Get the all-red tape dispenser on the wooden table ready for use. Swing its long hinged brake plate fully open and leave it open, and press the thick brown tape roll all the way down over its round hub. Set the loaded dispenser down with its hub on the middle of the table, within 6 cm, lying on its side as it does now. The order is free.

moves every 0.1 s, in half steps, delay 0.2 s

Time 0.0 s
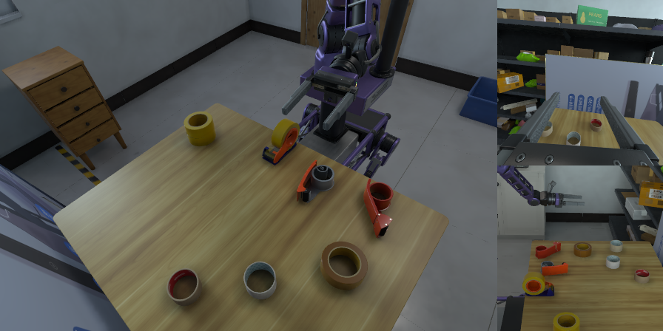C548 R517592358439508421421500561080e563527472

hold
R503504500504500498500
R507510500508498496500
R514518501516496492500
R520528503524496488500
R528534503529494485500
R530538503531492483500
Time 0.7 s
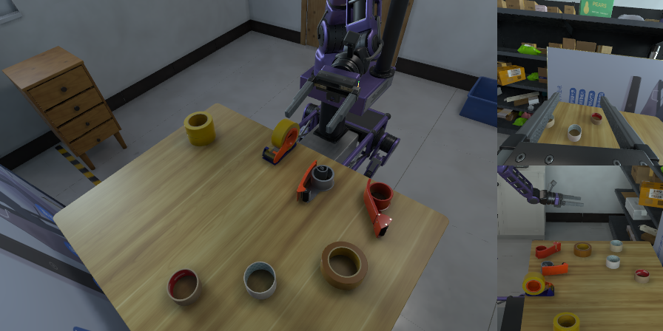C548 R520596359441520422420498559080e563526475

R532540504531492483500
R532540504532492481500
R534542505532490481500
R536546505530490480496
R540550507530490480500
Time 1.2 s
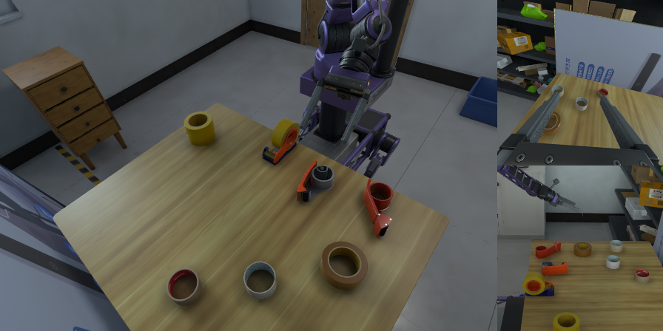C548 R529607360453551428415495552080e563526479

R541552509530490480493
R544554508529488479500
R547560508528486476491
R553570510527484475500
R560578510524484475489
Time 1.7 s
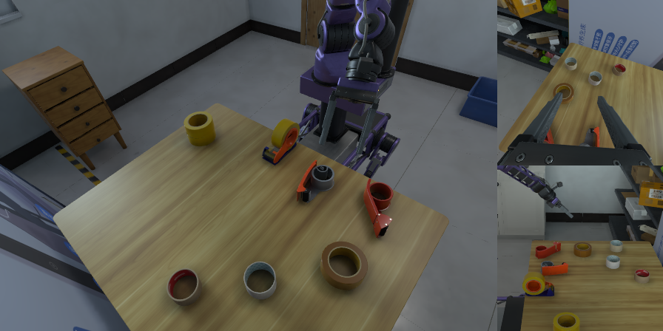C548 R540621362473576441409500542060e562527474

R564586511517482478500
R564590511509478482490
R561592509498476489500
R556594505489478494491
R550586503483478499500
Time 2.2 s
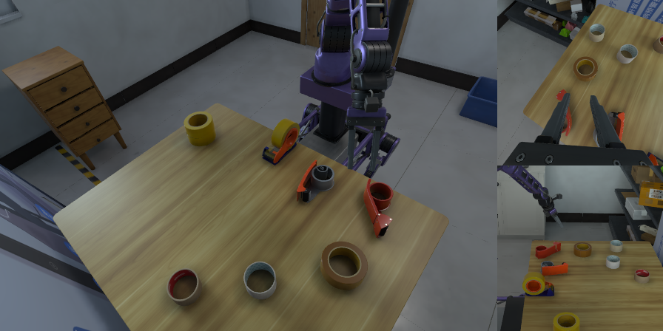C548 R557645364497585448404512525039e558531462

R540570503479480504500
R532560504477484507496
R528554503474484511500
R523552500470486513500e580550441
R518542499473488512500e584556446
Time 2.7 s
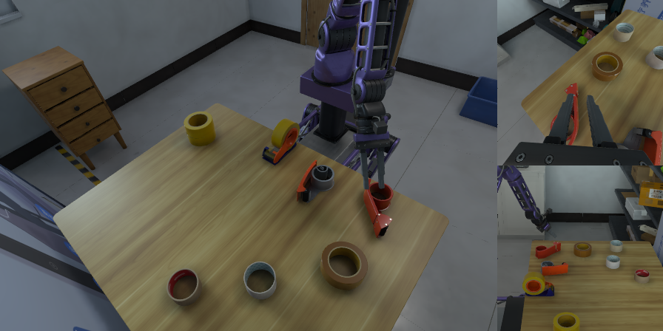C548 R568664365504574432401510505025e572539447

R516532499479490511500e576554457
R510522500483494509500e557544471
R507514500488496506500e539532482
R502506501e519516492
hold
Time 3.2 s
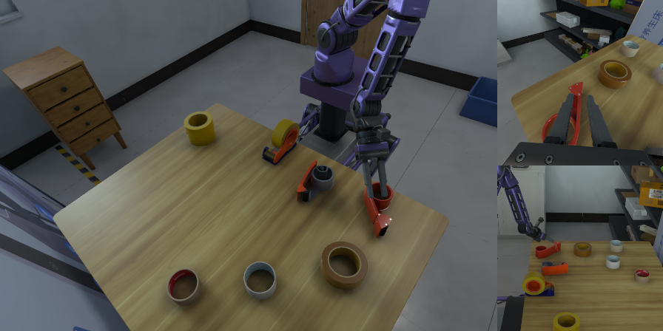C548 R571672365504560420400500495025e590551436

R500500500500500500500
R500500500
R500504497
R498520493e517522485
R498536489500498500500e531540473
R501544486e527548468
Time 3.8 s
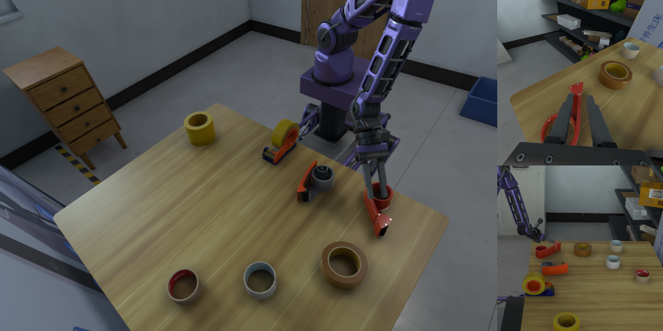C548 R571675364504560420400500495025e592554434

R501546486
R501540488
R500530493
R500516497
hold
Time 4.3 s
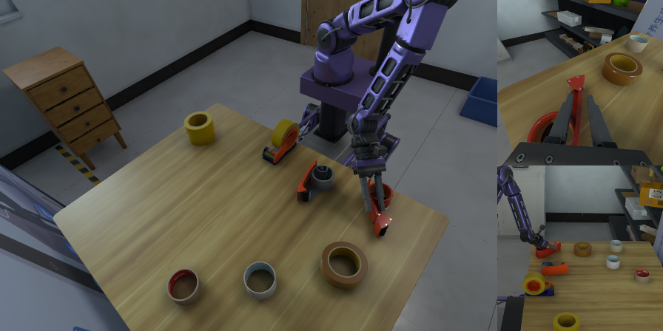C548 R571685361505560420400500494025e596565427

hold
R500498500500500500474
hold
R500500500
hold
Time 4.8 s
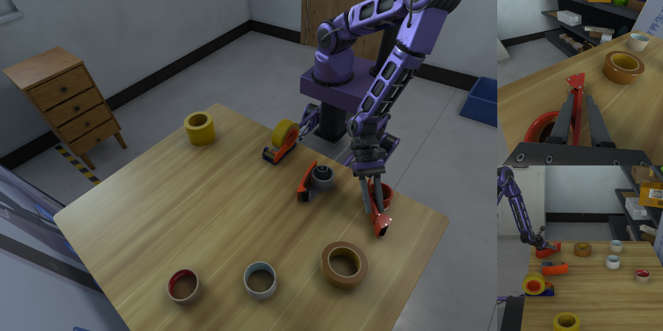C548 R571686361505560420400500494009e596566426

hold
hold
R500484500e509490512
R497462500e512474527
R490434500e496446542
R477418500500504500500e474428551
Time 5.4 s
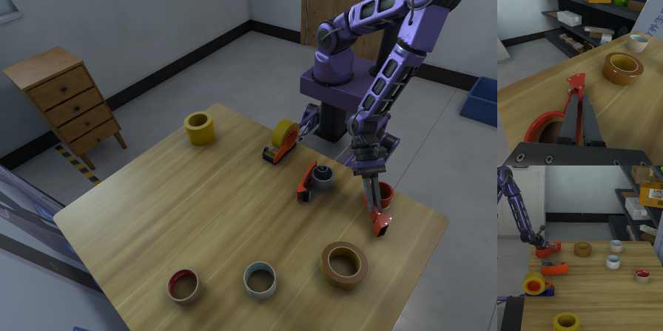C548 R571682361505560420400500494008e598563429

R448424503500512500500
R420444502500520500500
R399470504500526500500
R391488505500530500500
R388498505500532500500
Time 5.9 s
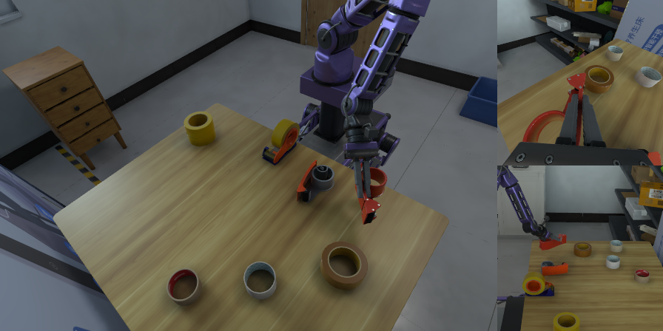C548 R554665362494560420400500508008e589549438

R387500507500532500500
R387500507500532500500
R388500508500530500500
R388498508500530500500
R388498508500532500500
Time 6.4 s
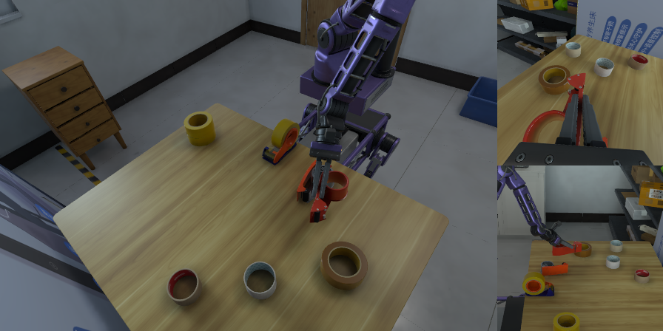C548 R523665363471559425407500537008e582552432

R388500508500532500500
R390500509500530500500
R387498510502532501500
R390498509500532500500
R392500510500530500500e455520480
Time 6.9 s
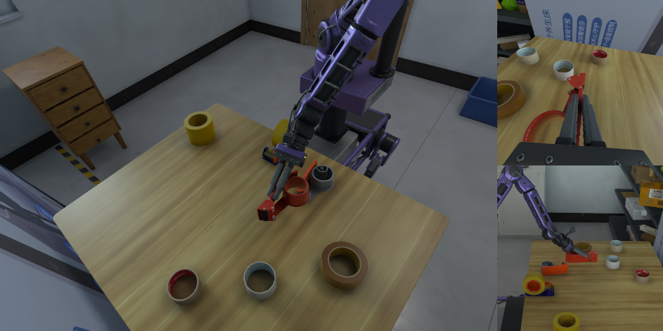C548 R492665366450559437422500562008e573557426

R390498512500530500500
R392500510500530500500
R394506510500530500500
R406530509500524500500
R422554506500516500500
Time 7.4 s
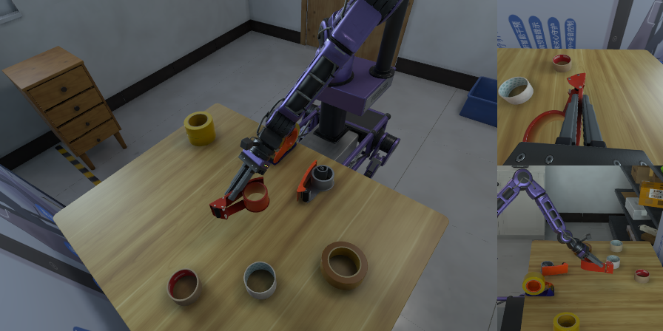C548 R462666369434560454443500582008e561565419

R446568504500508500500
R470566503
R487552500
R493536500
R497526500
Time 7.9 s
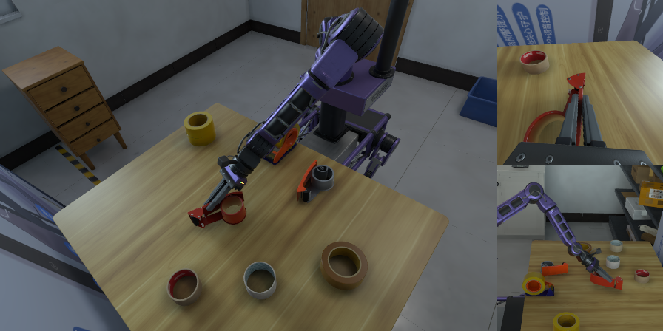C548 R448682370430559460450500586008e552581411

R500520500
R502510501
hold
hold
R502502501501494498510
R500500503500486500505e468480513
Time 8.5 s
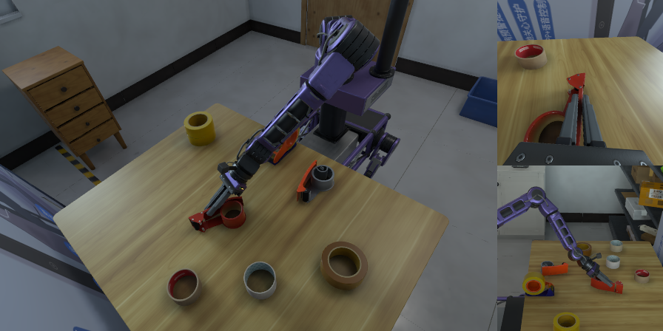C548 R448685370431559459449500586008e551585410

R498498503500478500500
R498498503500470500500
R496498505498464499500
R496500505498462499500
R495500504500462500500
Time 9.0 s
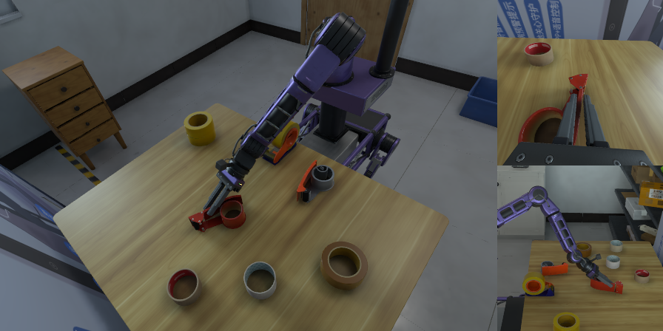C548 R447685370440560447434500575013e539579415

R496500502501460498500
R496498502501460498500
R495498504500462500500
R494500501498462499500
R493500502498462499500
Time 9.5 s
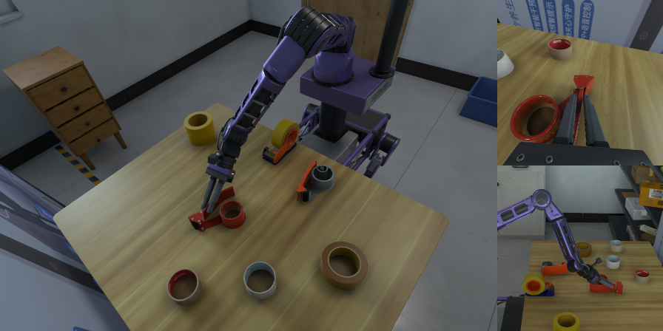C548 R446685371463560429412500547013e523578422

R493500502500462500500
R493500502500462500500
R493500502500466500500
R496500502500472500500
R498500499500480500500
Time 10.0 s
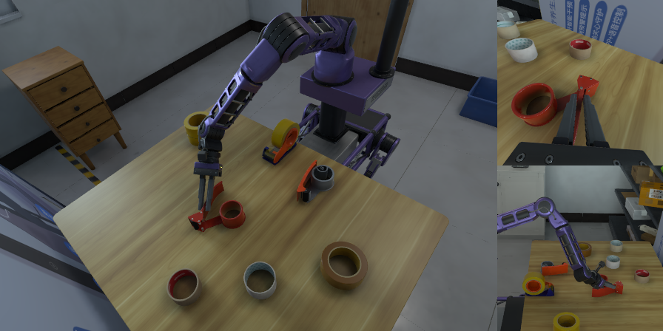C548 R444685371490560420401500513013e511585427

R499502502500486500500
R500500500
hold
R500500500
hold
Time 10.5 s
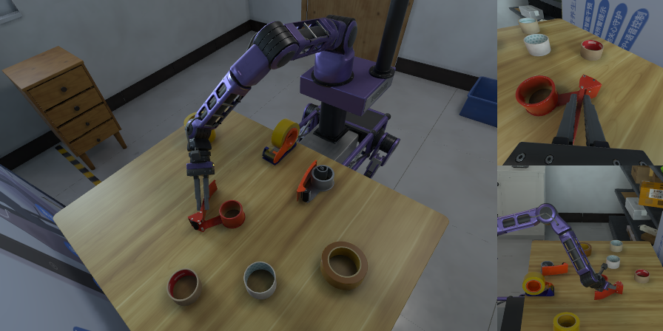C548 R444685372501560420400500498013e508588428

R500498500500500500512
R499482502
R501462506500500500513
R508438506
R521426499
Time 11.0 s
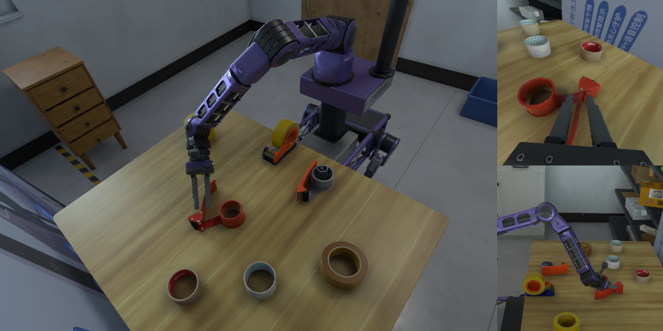C548 R444681372501560420400500499026e508585429

R553446480
R580478461498498499503
R593496450
R596502447e561476476
R596504447499498502500e563482477
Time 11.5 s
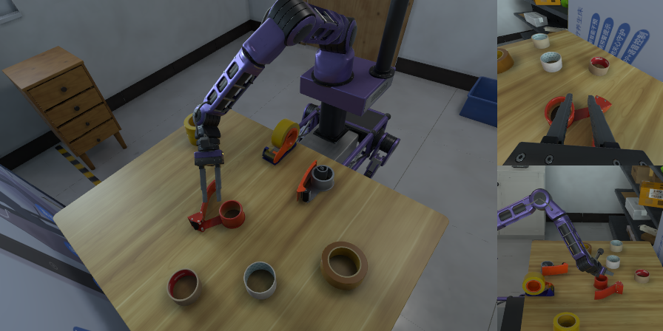C548 R460670365502559419400500498029e521571428

R596504447497498500504
R597504448
R594504449
R596504447
R594504449498498499503
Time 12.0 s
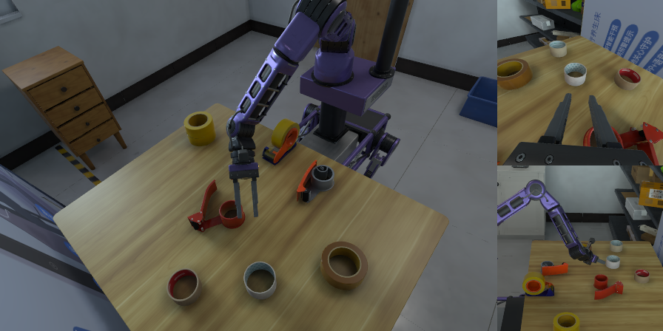C548 R486671351502558419400500497033e537566423

R594504449
R593506450
R594506449499500502500
R593508450
R582510455
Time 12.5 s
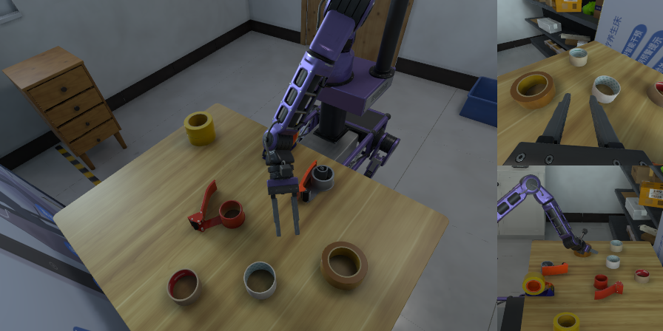C548 R513673336503557418400500496036e552565420

R569508462498498499500
R551506473
R533504483
R516502492
hold
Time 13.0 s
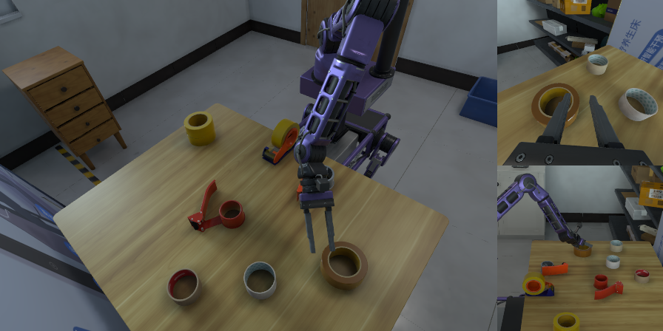C548 R529675327504556418400500495036e562567418

R500500500
hold
R500502500
R500514493
R502526487
R502534484
R502538487
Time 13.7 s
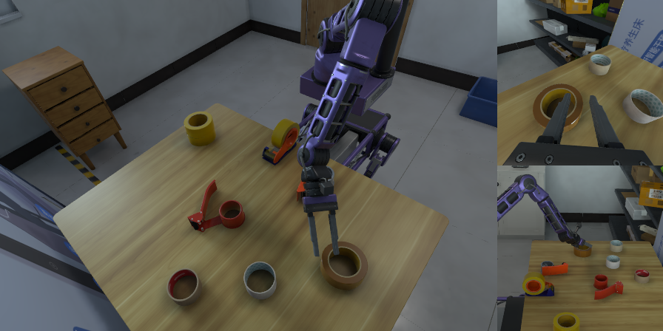C548 R530678326504557418400500495036e562570416

R500534490
R499526494
R500514497
hold
hold
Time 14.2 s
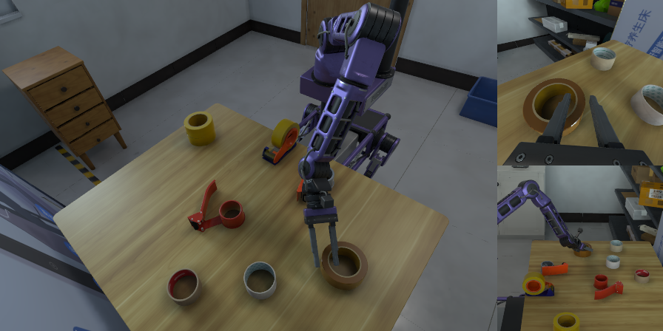C548 R530685323504557418400500495036e562577412

R500500500500500500463
hold
hold
hold
hold
hold
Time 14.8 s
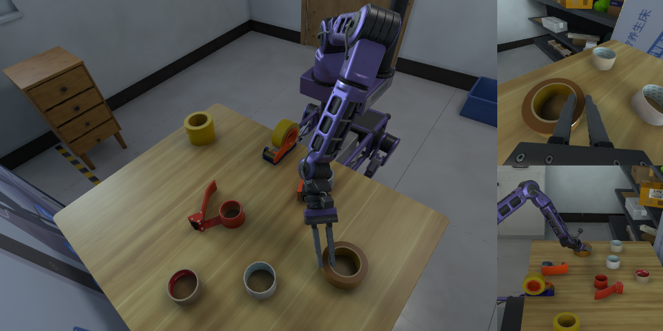C548 R530685323504556418400500495019e562577412

R499482502
R495460504
R486432509500502500500
R472420517500506500500
R449432534500510500500
R424460550498516499500
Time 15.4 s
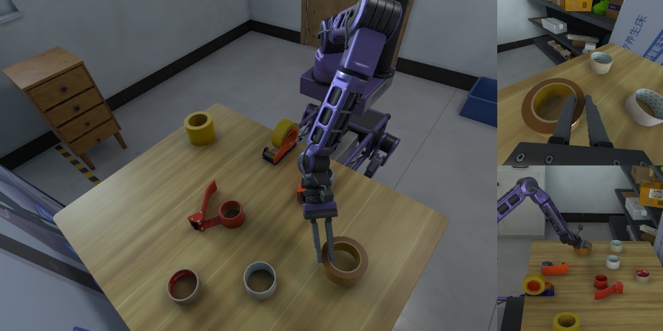C548 R528675325503557418400500497019e561567418

R408482558498520499500
R407494560500522500500
R404498563500522500500
R407498563500522500500
R404500563500522500500
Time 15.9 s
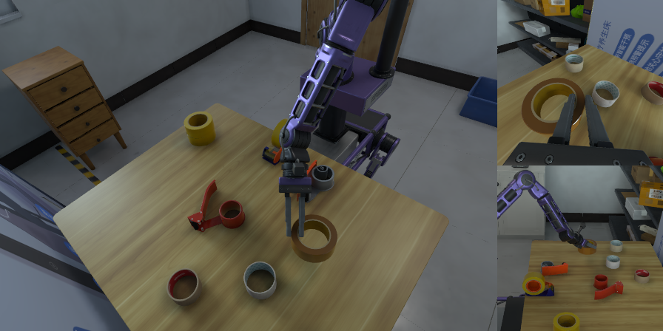C548 R506667339488556418401500514019e555561423

R406500561498522499500
R404500563500524497500
R406500564501522498500
R406498564500522500500
R409500564500522500500
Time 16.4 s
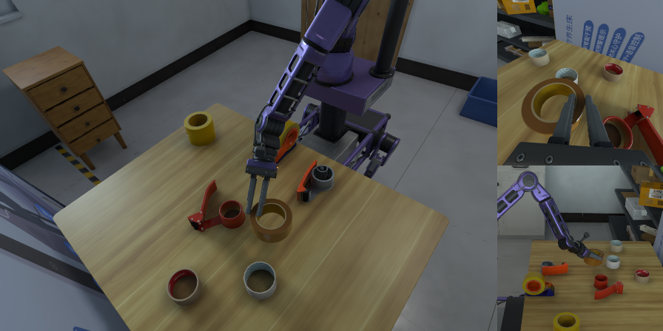C548 R480667357472557423406500534019e546561424

R418502555500518500500
R429504547500514500500
R452508534500508500500
R471508521
R484504511498502499500
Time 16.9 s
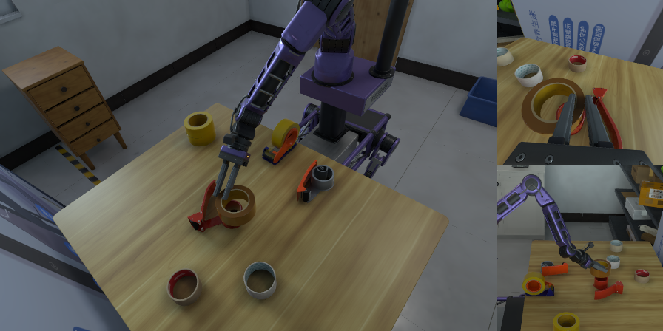C548 R458668372459557428413500549019e536563425

hold
hold
hold
hold
R500512500
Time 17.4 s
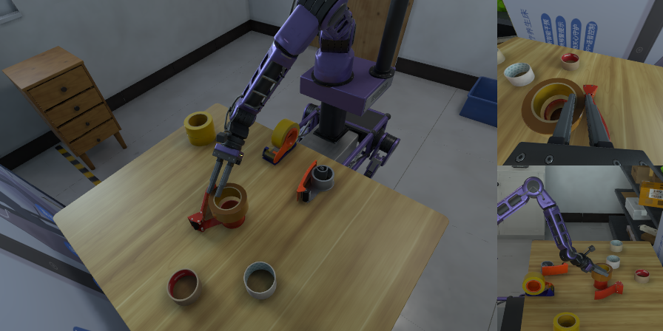C548 R455669374459557429414500550019e535564425

R500522500
R500528500
R500528500
R502530501
R502528501
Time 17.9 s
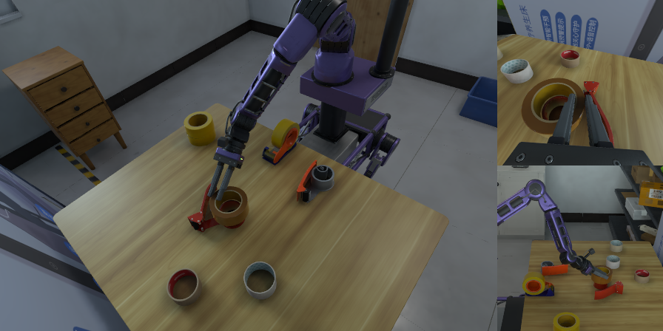C548 R455675374459557429414500550019e533569423

R499524502
R500520500
R502512501
hold
hold
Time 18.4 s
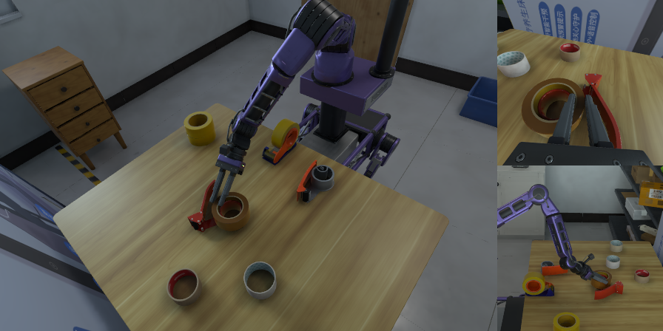C548 R455681374459557429414500550019e532574420

hold
R500500500500500500513
hold
R500500500
hold
R506498495500500500507
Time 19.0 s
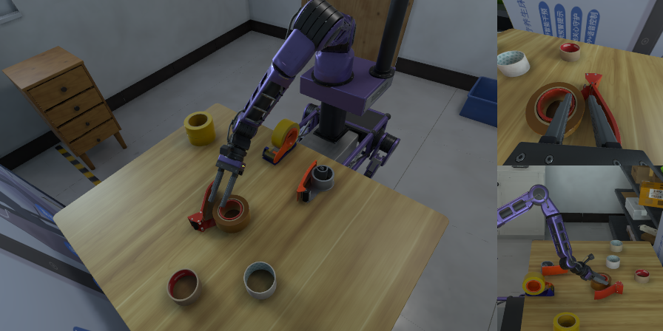C548 R455681374459557429413500550032e532574420

R517494485
R525492477500500500517
R527494475
R527498475500500500524
R527500478
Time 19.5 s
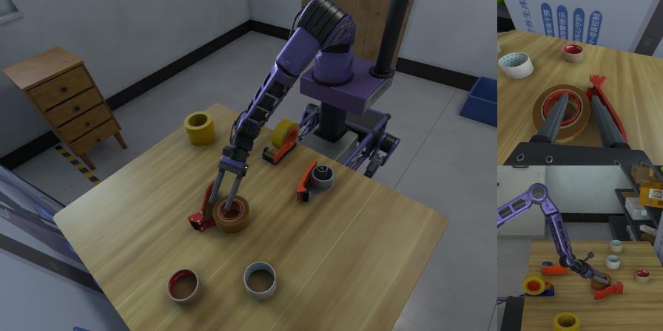C548 R459680370459557429413500550056e536572419

R521506483500500500510
R510512490
R504516495
R501516498
R500512500
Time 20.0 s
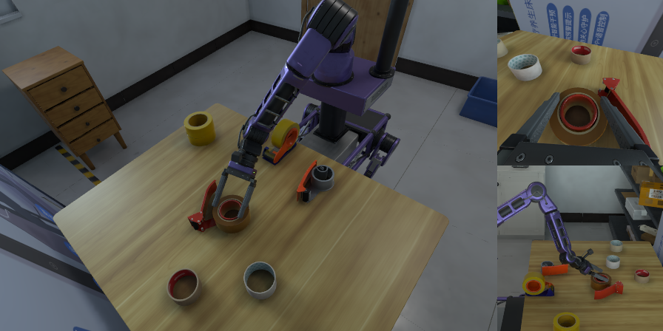C548 R464682366459557429413500550080e540574417

R502510501
hold
hold
hold
R502494504
R504478508
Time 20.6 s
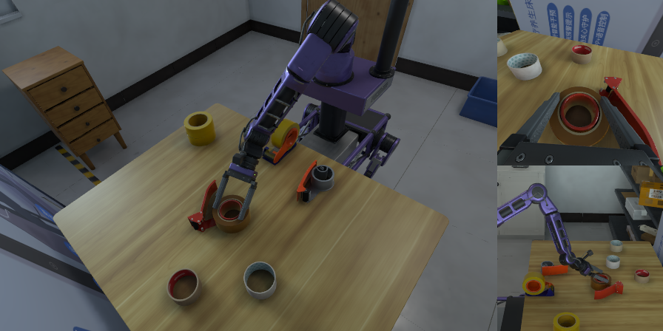C548 R464682365458556428413500550080e540575417

R508450513
R512432524
R521424539
R528428546
R526440545
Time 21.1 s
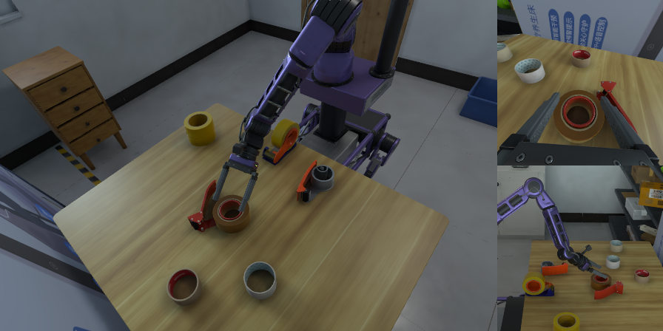C548 R466671370459556429414500550080e544561424

R523452540
R515464529
R509478517
R505490506
hold
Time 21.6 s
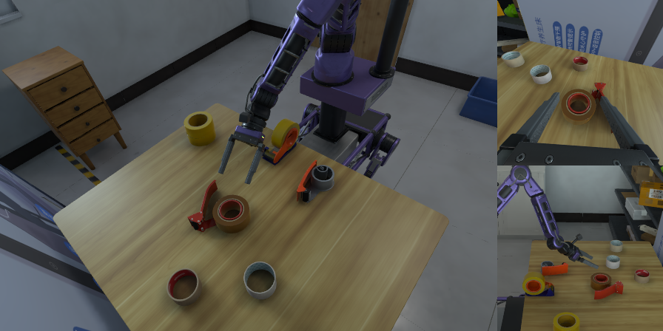C548 R472657380459557429413500550080e548549435

R500500500
hold
hold
hold
hold
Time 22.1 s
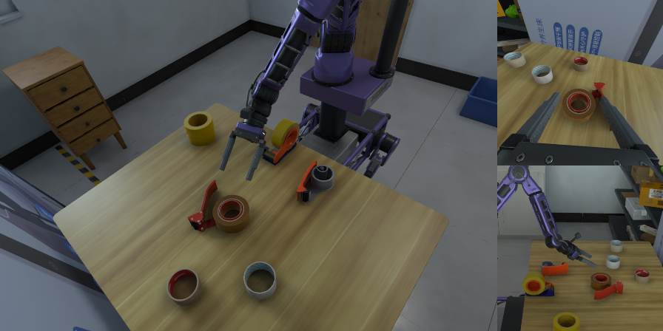C548 R473656381459557429413500550080e548548435

hold
hold
hold
hold
hold
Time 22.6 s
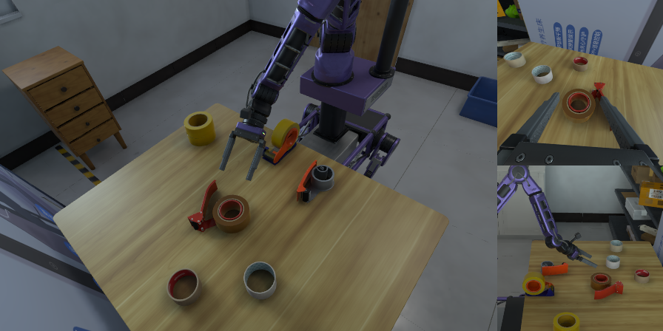C548 R473656381459557429413500550080e548548435

done
